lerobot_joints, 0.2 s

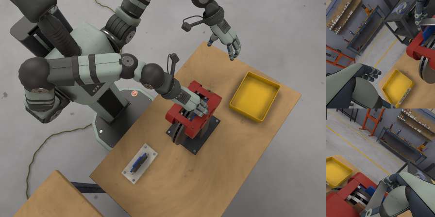R joints 157 -12 46 84 27 -29 27, 511 122 317, 1 29 -96, 100 1 1, 70, tips 13 0 105, 17 83 106, 3 83 105, -10 80 102. L joints 164 50 48 99 74 -21 -47, 480 320 345, 1 -1 -100, -100 1 -1, 81, tips 13 8 104, 18 -87 105, 3 -87 105, -10 -88 102. Torso joints 601. Base. Camera 671 -116 1010, -31 21 -93, 77 62 -12
{"right_j1.pos": 156.9, "right_j2.pos": -11.6, "right_j3.pos": 46.3, "right_j4.pos": 83.9, "right_j5.pos": 26.9, "right_j6.pos": -28.9, "right_j7.pos": 26.5, "right_grip.pos": 87, "right_thumb_x.pos": 12.6, "right_thumb_y.pos": 0.1, "right_thumb_z.pos": 105.4, "right_index_x.pos": 17.0, "right_index_y.pos": 82.5, "right_index_z.pos": 105.6, "right_middle_x.pos": 2.9, "right_middle_y.pos": 82.7, "right_middle_z.pos": 105.5, "right_ring_x.pos": -10.4, "right_ring_y.pos": 80.1, "right_ring_z.pos": 102.2, "left_j1.pos": 164.2, "left_j2.pos": 49.8, "left_j3.pos": 47.7, "left_j4.pos": 98.5, "left_j5.pos": 73.7, "left_j6.pos": -21.1, "left_j7.pos": -46.9, "left_grip.pos": 100, "left_thumb_x.pos": 12.8, "left_thumb_y.pos": 8.4, "left_thumb_z.pos": 103.7, "left_index_x.pos": 17.7, "left_index_y.pos": -86.6, "left_index_z.pos": 105.0, "left_middle_x.pos": 3.4, "left_middle_y.pos": -87.4, "left_middle_z.pos": 105.2, "left_ring_x.pos": -10.5, "left_ring_y.pos": -87.7, "left_ring_z.pos": 102.2, "t1.pos": 600.6, "forward.pos": 0.0, "left.pos": 0.0, "turn_left.pos": 0.0}

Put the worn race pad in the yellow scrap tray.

{"right_j1.pos": 157.1, "right_j2.pos": -10.4, "right_j3.pos": 48.2, "right_j4.pos": 80.5, "right_j5.pos": 30.5, "right_j6.pos": -32.1, "right_j7.pos": 23.1, "right_grip.pos": 68, "right_thumb_x.pos": 15.5, "right_thumb_y.pos": 44.4, "right_thumb_z.pos": 98.7, "right_index_x.pos": 16.5, "right_index_y.pos": 53.5, "right_index_z.pos": 105.8, "right_middle_x.pos": 3.3, "right_middle_y.pos": 70.0, "right_middle_z.pos": 105.4, "right_ring_x.pos": -10.5, "right_ring_y.pos": 79.9, "right_ring_z.pos": 102.3, "left_j1.pos": 164.2, "left_j2.pos": 49.5, "left_j3.pos": 48.2, "left_j4.pos": 99.3, "left_j5.pos": 73.6, "left_j6.pos": -21.0, "left_j7.pos": -45.8, "left_grip.pos": 82, "left_thumb_x.pos": 12.8, "left_thumb_y.pos": -1.6, "left_thumb_z.pos": 104.7, "left_index_x.pos": 17.7, "left_index_y.pos": -77.6, "left_index_z.pos": 105.0, "left_middle_x.pos": 3.4, "left_middle_y.pos": -77.4, "left_middle_z.pos": 105.2, "left_ring_x.pos": -10.5, "left_ring_y.pos": -77.7, "left_ring_z.pos": 102.2, "t1.pos": 600.7, "forward.pos": -0.1, "left.pos": 0.0, "turn_left.pos": 0.0}
